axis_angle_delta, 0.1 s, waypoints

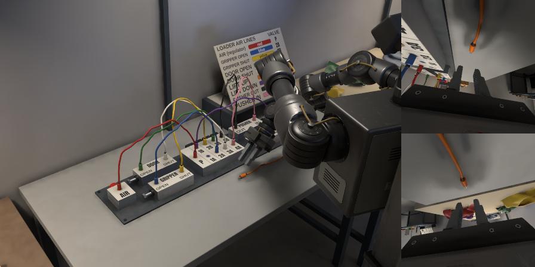R 671 -277 76, 23 -67 -71, 95 32 0, 26. L 480 230 78, -23 67 -71, -94 -33 0, 26. Base. Camera -704 794 1002, 81 -27 -53, -31 -95 0

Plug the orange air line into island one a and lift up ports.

right position: 0.0 0.1 -1.6; rotation: 0.10 -0.05 -0.99 0.3; gripper: 2.1
left position: -0.1 0.0 -1.7; rotation: -0.85 -0.40 0.35 0.8; gripper: 2.1
base: 0.0 0.0 0.0
